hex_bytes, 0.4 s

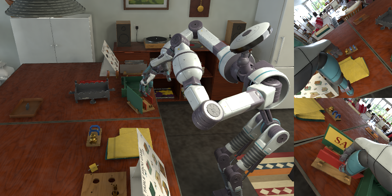R 6 902 1783, -1 100 0, -87 0 -49, 1, tips 22 48 153, 34 69 154, 9 69 155. L 68 591 1359, 0 100 0, 99 0 14, 119, tips 22 14 152, 30 -130 154, 6 -130 154. Base. Camera 1069, 1 47 88, 100 -1 0

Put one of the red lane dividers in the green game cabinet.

7F6802713800800800FFF800800800800800800800800800800800800800800800000800800800800800800800800800800800800
